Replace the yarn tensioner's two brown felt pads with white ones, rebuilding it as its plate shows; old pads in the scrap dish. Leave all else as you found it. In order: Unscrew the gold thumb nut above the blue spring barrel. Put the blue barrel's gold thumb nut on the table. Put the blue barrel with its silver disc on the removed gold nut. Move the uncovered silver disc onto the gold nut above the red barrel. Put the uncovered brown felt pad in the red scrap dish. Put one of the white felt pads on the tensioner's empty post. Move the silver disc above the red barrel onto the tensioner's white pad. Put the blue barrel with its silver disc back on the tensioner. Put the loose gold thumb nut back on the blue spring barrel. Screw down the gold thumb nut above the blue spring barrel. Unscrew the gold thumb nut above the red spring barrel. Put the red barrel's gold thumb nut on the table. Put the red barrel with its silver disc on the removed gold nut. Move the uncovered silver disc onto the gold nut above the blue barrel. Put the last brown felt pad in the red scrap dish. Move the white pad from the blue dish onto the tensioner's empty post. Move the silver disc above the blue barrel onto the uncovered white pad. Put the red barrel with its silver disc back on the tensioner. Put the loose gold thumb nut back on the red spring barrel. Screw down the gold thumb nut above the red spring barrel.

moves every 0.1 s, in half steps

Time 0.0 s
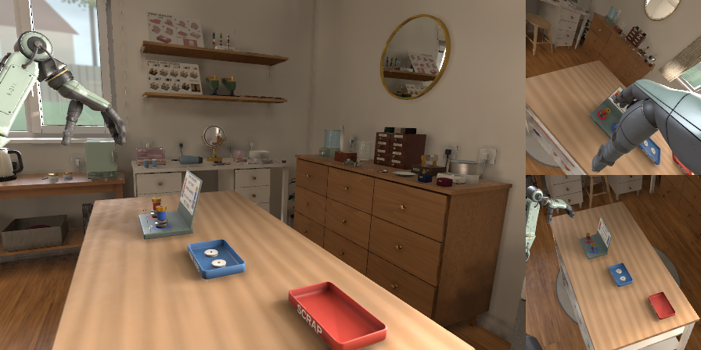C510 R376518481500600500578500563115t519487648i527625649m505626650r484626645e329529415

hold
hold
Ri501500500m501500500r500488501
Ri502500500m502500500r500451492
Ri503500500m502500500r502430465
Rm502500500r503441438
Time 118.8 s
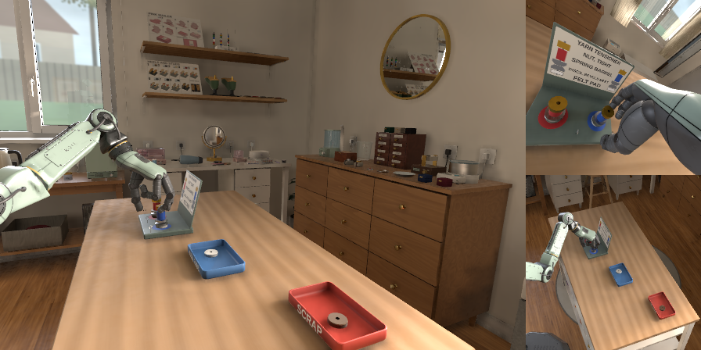C510 R420564470500600501600500499051t519521649i532598650m507586649r487548580e364542392

R506502472i498488500m501503501
R521500489i499489499m501504501
R528500528i500497499m501503500
R524500562i500502500
R502500574i500504501m500501500
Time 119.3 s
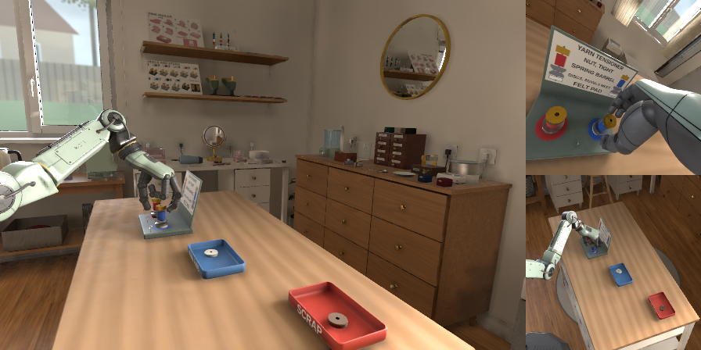C510 R425564476499600500600501499048t519522649i530588650m508590649r487548580e367539395

R482500569
R472498538
R474498504
R485500479
R496500470
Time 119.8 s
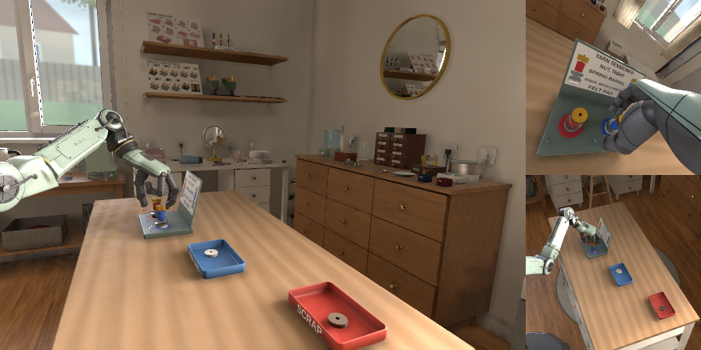C510 R420564482500600500600500499052t519522649i530590650m510596651r487548580e365535400

R500502462
R498502460m498492499
R494502462m498489498
R494502464m498488498
R492502463i499493499m499490498
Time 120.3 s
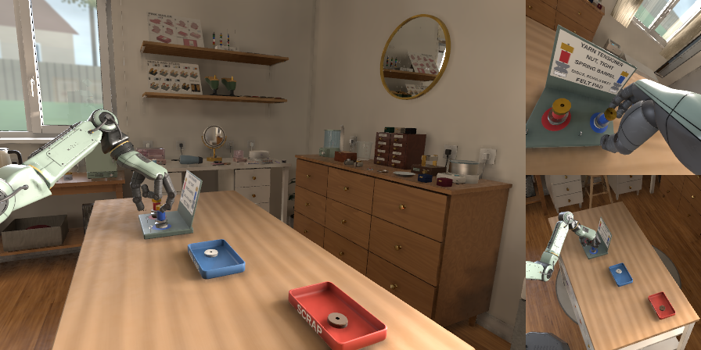C510 R420564473500600501600500499053t519521649i532599651m508590649r487548580e364541394

R494500464i498490499m500498500
R508500472i498488498m501503500
R521500489i499489498m501504501
R527500526i500497500m501503501
R523500559i501502501
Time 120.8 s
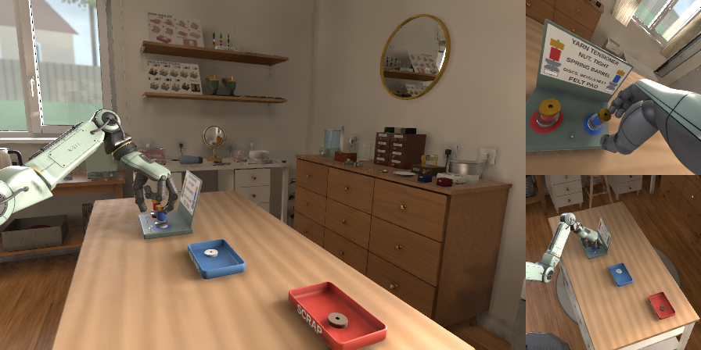C510 R424564472500600500600500499048t519521649i530587649m508590650r487548580e366541392

R504500574i501504501m500501500
R482500571
R472500538
R474498504
R485500479
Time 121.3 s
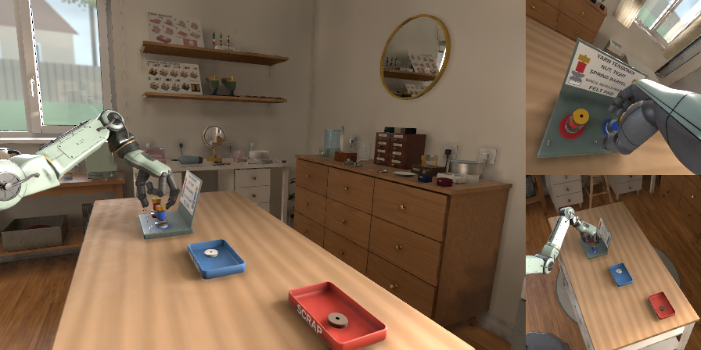C510 R420564483500600500600500499051t519522649i531590650m509593650r487548580e365534401

R496500470
R500502462m499496499
R498502460m498492499
R494500462m498489498
R494500466i499499500m498488498
